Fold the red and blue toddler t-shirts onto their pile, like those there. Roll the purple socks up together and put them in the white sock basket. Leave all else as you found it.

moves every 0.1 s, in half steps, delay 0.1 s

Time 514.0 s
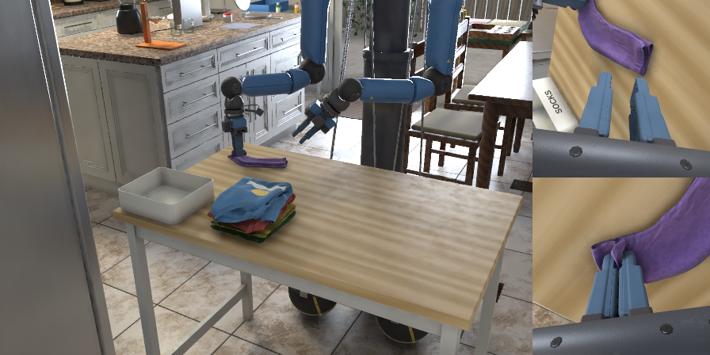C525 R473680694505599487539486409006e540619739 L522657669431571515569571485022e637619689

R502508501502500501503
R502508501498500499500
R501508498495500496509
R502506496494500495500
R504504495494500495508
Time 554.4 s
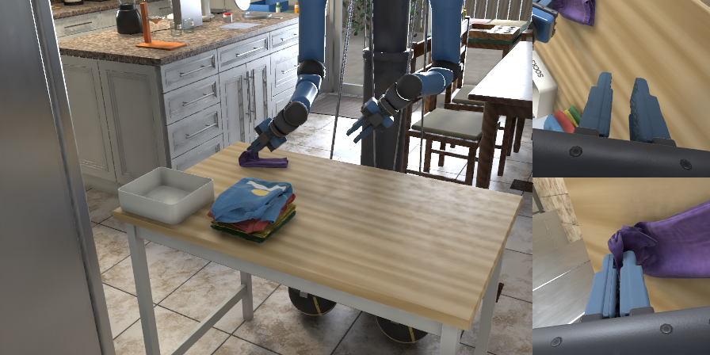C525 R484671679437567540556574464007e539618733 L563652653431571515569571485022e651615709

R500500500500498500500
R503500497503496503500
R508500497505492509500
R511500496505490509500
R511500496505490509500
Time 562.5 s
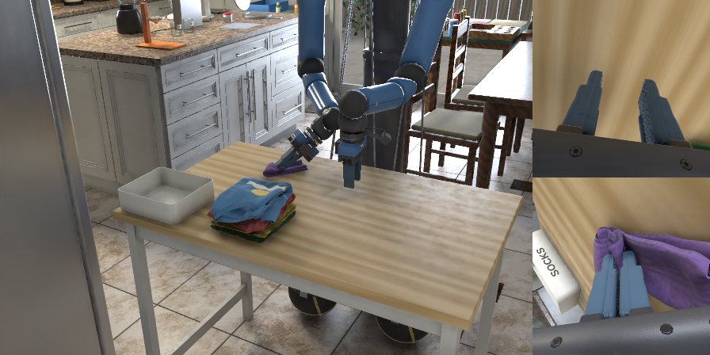C525 R507678659424563485562577512007e540619744 L557666598503600506452507412039e607608655

R537506457501474498500
R538506460501474498500
R538506460501476498500
R536506459499476497500
R536506459501476498500
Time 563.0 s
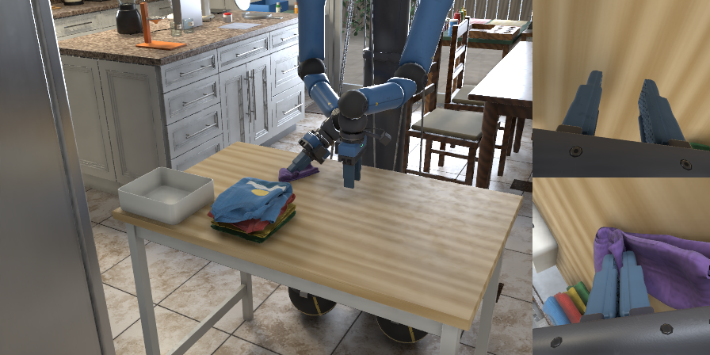C525 R517678648429563469558577526007e540619741 L557666598503600506452507412039e607608655

R538506460501476498500
R538506460502474496500
R534506463501474498500
R533506465501476498500
R530506467501476498500
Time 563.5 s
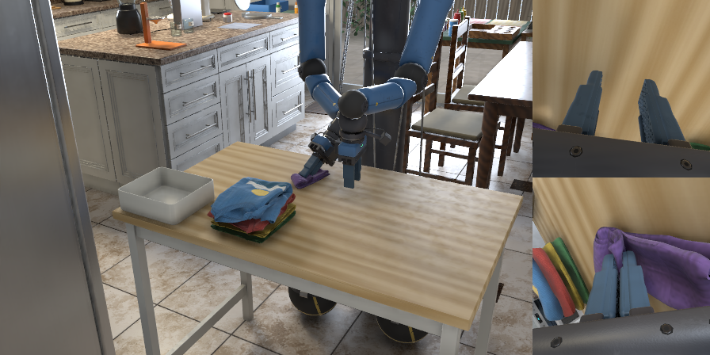C525 R526678638438564454551577538007e541619739 L557666598503600506452507412039e607608655

R529506469501476498500
R528506471501476498500
R525506474501476498500
R521506477501476498500
R518506480501476498500
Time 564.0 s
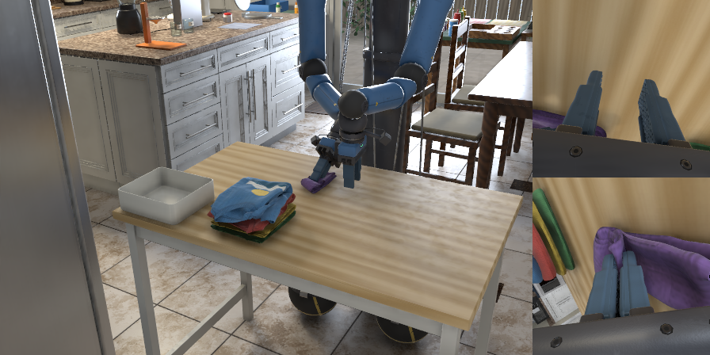C525 R533678630450564442542577548007e541619738 L557666598503600506452507412039e607608655

R516506483501480498500
R515506487500486500500
R511506490500490500500
R510506491503492499500
R507506494503494499500
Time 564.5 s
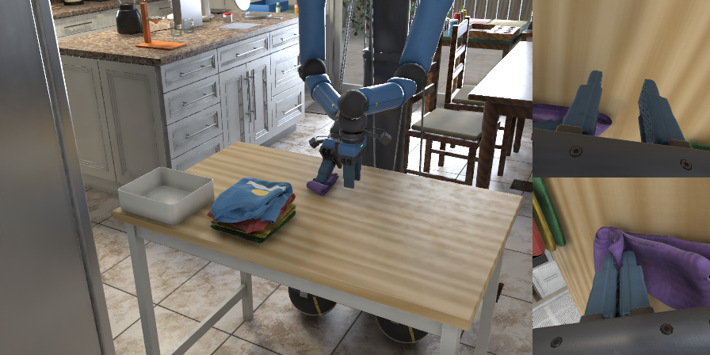C525 R537678626458564435534577553007e541619738 L557666598503600506452507412039e607608655

hold
hold
R499504502500500500500 L486500507501502498503
R499504502497500501500 L469500515503504499504
L465502519503506499500
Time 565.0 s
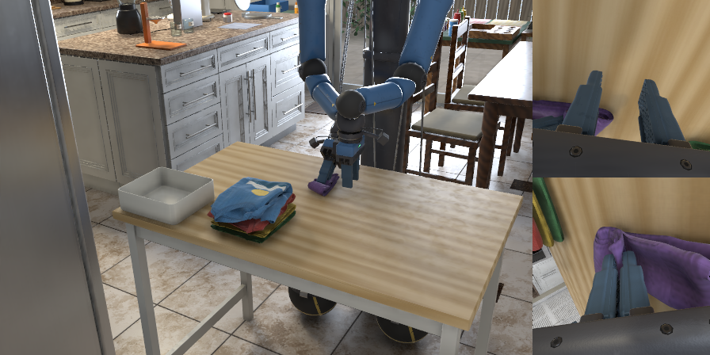C525 R538678626459563434533577554007e541619738 L554666600504600507451508413039e606607655

R500504500497500501500 L466504522503506497505
R499502502 L467504520503506497500
R501502503499500502500 L467504520503506499500
R500502500497500501500 L469506521503504499500
R502500501497500503500 L469506521503504499500
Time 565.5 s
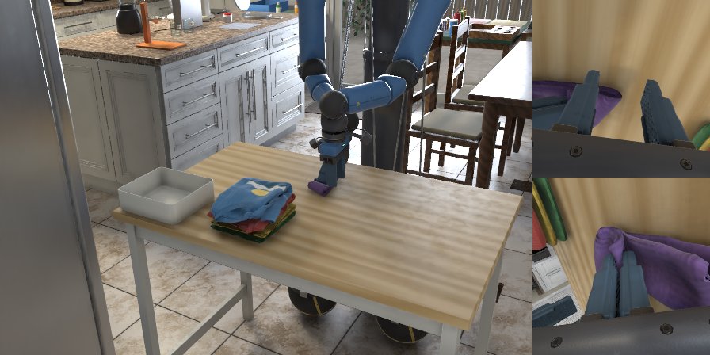C525 R538678626458561432532579552007e541619739 L545667605506599509447511416044e600605654

R501500503 L471506522503506499500
R501498503497498501500 L471508522505506498503
R501498503495498502500 L471510522503506499500
R501498503494500504500 L472514525503506499500
R501496503493500506500 L473520525503506499500
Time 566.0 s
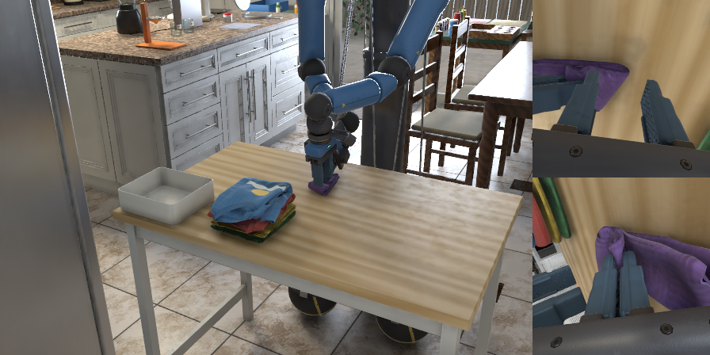C525 R538678626458557430530582549007e540619740 L537669611508599511443514419044e594602654

R503496503493500506500 L474520524503506499500
R503498503495500502500 L486514516500504500500
hold
L502500501500500500500
hold
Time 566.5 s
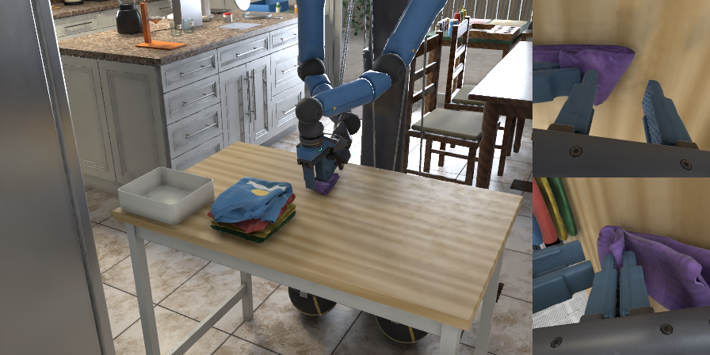C525 R538677627456553427528585545007e540619741 L533673615509599512440515422047e591600655

hold
hold
hold
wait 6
L503510503500500500497
L504520506503500499500
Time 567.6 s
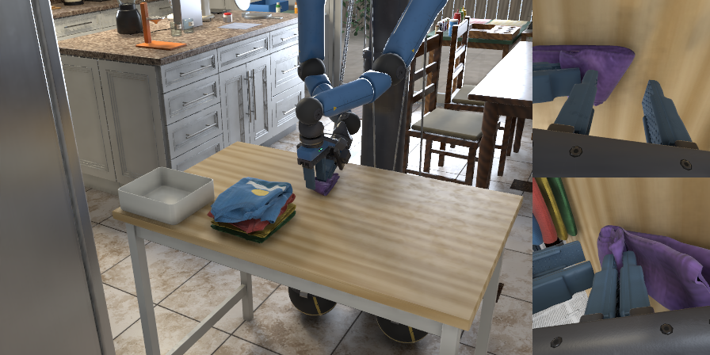C525 R538677627456553427528585545007e540619741 L533673615510599512440516422047e591600655

L502520505
L501516503
L501516503
L502514501
L500510500
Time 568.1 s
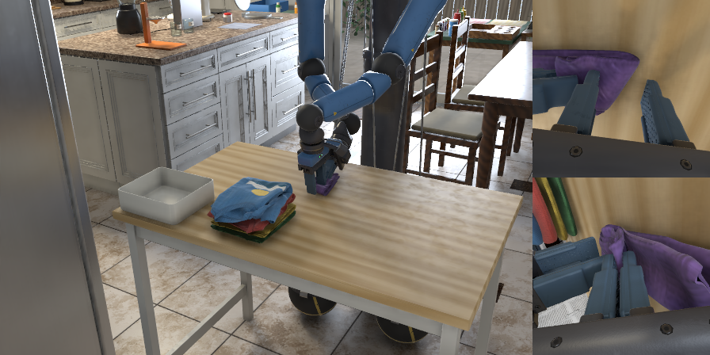C525 R538677627456553428528585545007e540619741 L534678616510599514440517422044e590599654

L500510500
L500508500
L500508500501500498500
hold
hold
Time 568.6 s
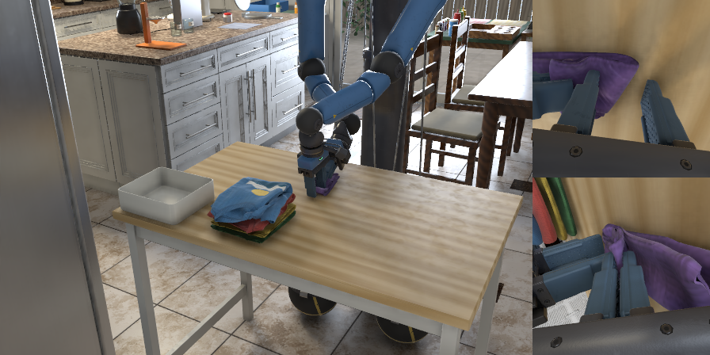C525 R538677627456553428528585545007e540619741 L533680616511598514440518422044e588597653

hold
L503504503503500499493
L506504505504500495487
L506504507507500494500
L506504507507500494484
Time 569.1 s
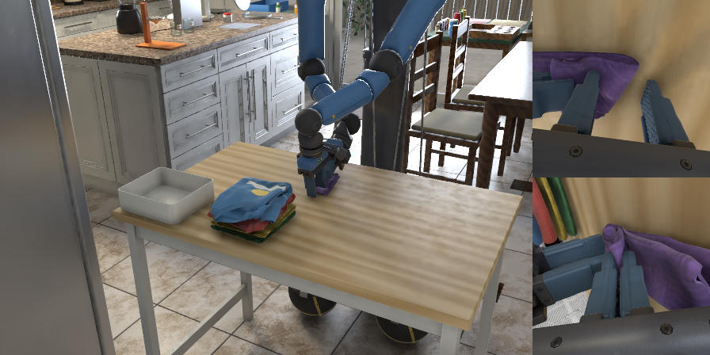C525 R538677627456553428528585545007e540619741 L534680617512598516441520422043e587596652

L506504507504500495500
L505502504503500497492
L505504504
L503504503503500499494
L502504505503500497500
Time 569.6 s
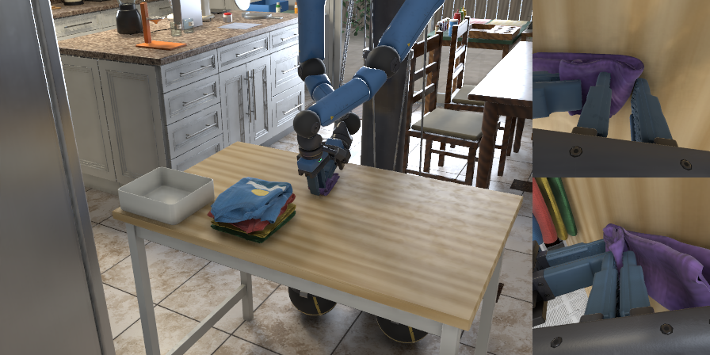C525 R538677627456553428528585545007e540619741 L535680618516596521441526423023e585593650

L503502503503500497493
L503502503
L503504503500500500496
L504502506
L504502506
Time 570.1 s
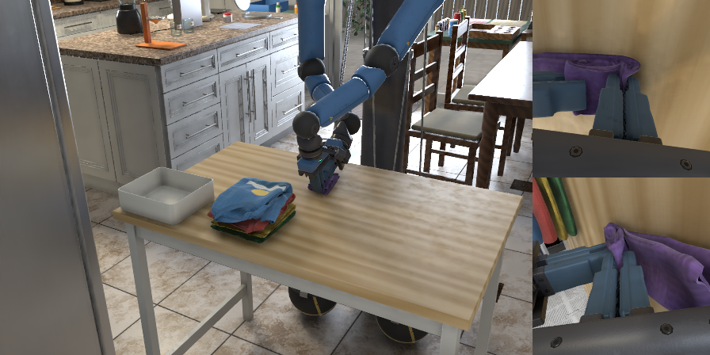C525 R538677627456553428528585545007e540619740 L535680619518596523442529424006e584592649

L505502504
L505502504
L503502503500500500495
hold
hold
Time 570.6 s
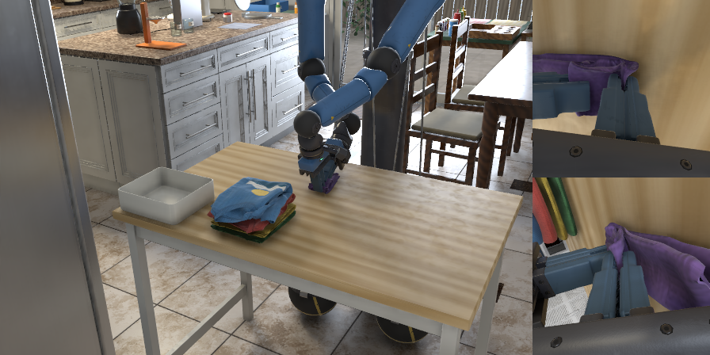C525 R538677627456553428528585545007e540619741 L536679620517596523442529424004e585594651

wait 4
L501492503
L501482503499500502500
L501480503497500501500
L503482503497498501500
L501484503497498501500
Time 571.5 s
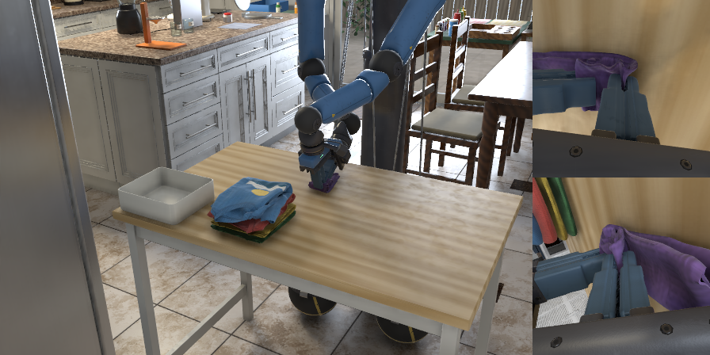C525 R538677627456553428528585545007e540619741 L536677620517596522442528423004e588597653

L502490501
R498500499 L500494500499500502500
R498500499500500500504
R499498497
R499496497500500500509 L500500500
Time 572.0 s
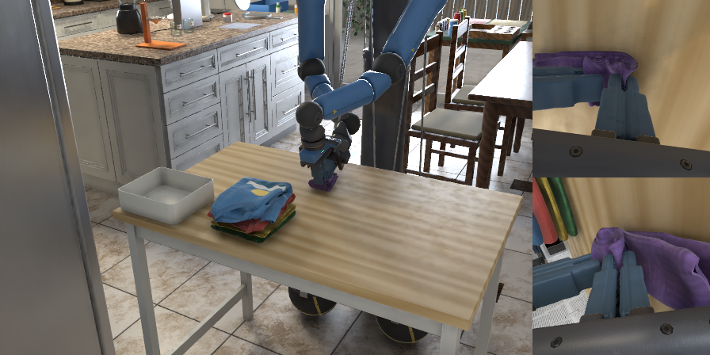C525 R538677627456553428528585545007e540619741 L536674620515597521442526423004e590599654

R499494497
R500496500
R506496511 L501496503497498501500
R513492521 L503492503
R514490528 L504488506497498501500
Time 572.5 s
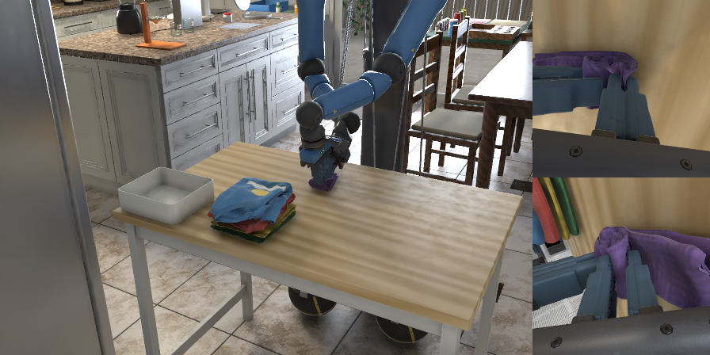C525 R538676627456553428528585545016e540619741 L536674620515597520443525422004e591600655

R515488531500500500504 L502486505497496503500
R508486526503500499500 L502490505
R502486521505498498505 L502492505
R491484520505498498500 L501494503497498501500
R484482521505500498500 L501496503
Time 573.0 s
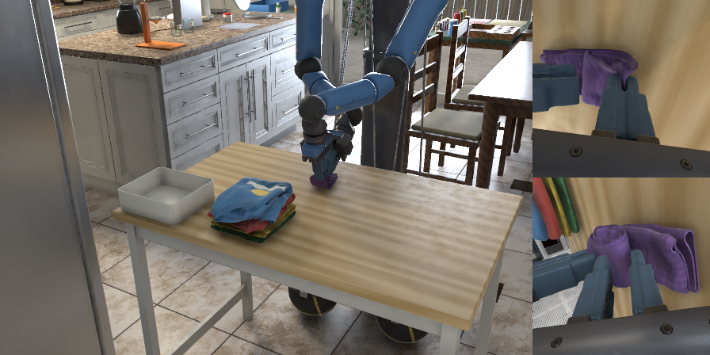C525 R541673634457555428528584547021e537618747 L537671622513597519444523420004e593602657

R479482521503500497500 L501496503
R476484520506498496505 L499496502499500502500
R470488519512498492500
R466490518520498489503
R461492520523498488500
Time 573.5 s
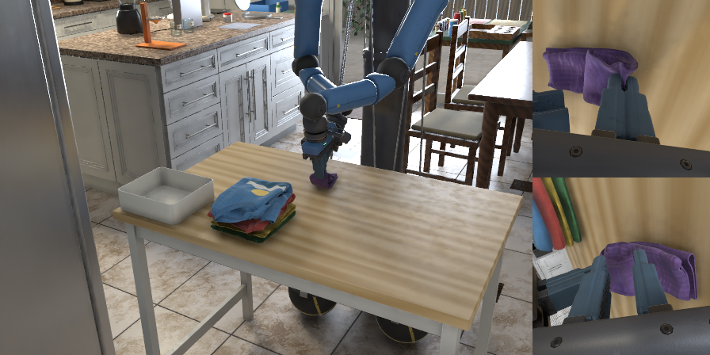C525 R535668640461562432531579553026e536617755 L537670622512598517444521420004e595604658

R457492522523500488504
R452492525523500488500
R447492527524498486504
R440494530524498486500
R436496531523498488503
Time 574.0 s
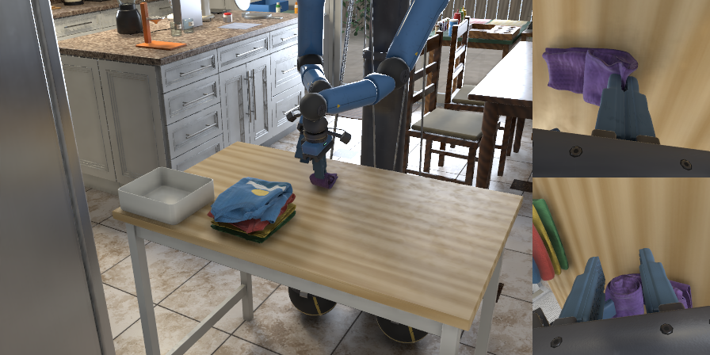C525 R522666646470579447539561569037e541617757 L537670622512598517444521420004e595604658

R431498533523498488500
R433498532520498489500
R459498519514498493500
R486498507
hold
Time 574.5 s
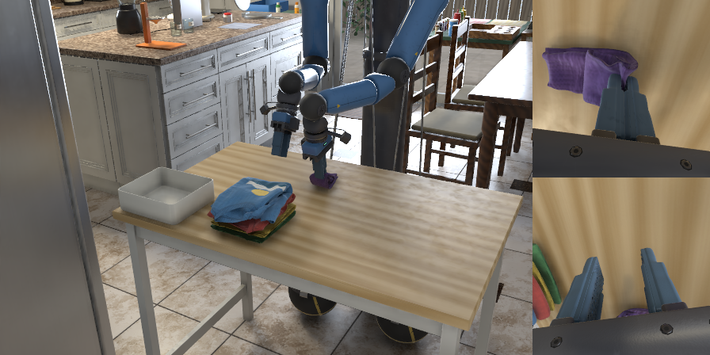C525 R506666654481590462543543579040e545618751 L537670622512598517444521420004e595604658

L502498501
hold
hold
L503498503491498505500
L505494509484496511500
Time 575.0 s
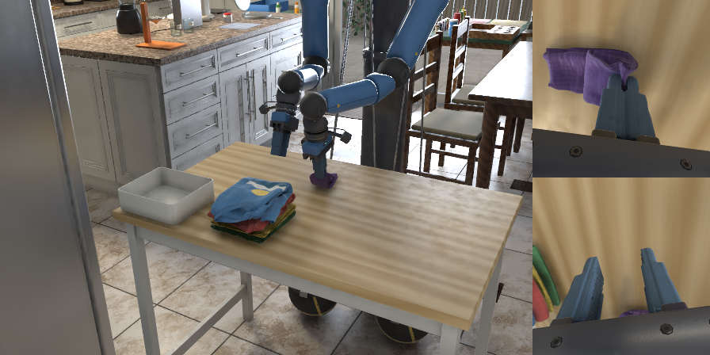C525 R506666654480591463543542580040e545618751 L537670622512598517444521420004e595604659

L506492511482498512500
L506492511482498512500
L506492511482498512500
L505494509481496513500
L505496509481496513500
